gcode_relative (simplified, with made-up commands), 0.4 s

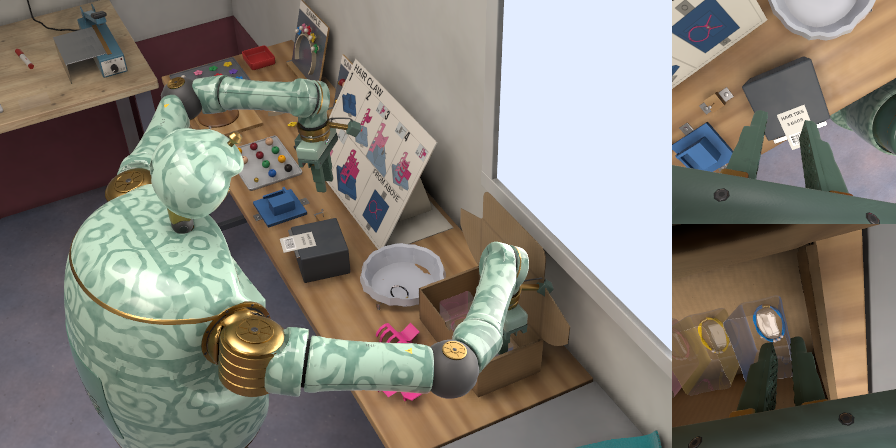R 579 -238 87, 0 1 -100, -12 -99 -1, 14. L 484 251 230, 5 -7 -100, -79 -61 0, 30. Base. Camera -261 -1221 1479, 35 68 -64, 85 -51 -8

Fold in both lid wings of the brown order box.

T1 G91 G1 X0.2 Y-17.9 Z77.0 A0.9 B-4.0 C5.5 S23.9
T2 G91 G1 X46.8 Y-87.6 Z-2.6 A-15.5 B-11.8 C1.7 S30.1
